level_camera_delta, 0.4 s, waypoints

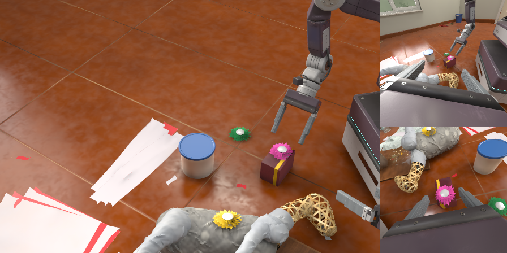R 279 1147 1149, -41 70 -58, -81 0 58, 88. L 375 945 734, -40 38 83, 90 31 29, 110. Camera 1287, -3 69 72, 100 4 0

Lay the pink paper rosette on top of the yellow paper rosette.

R481545476501500500500 L500500500500500500500
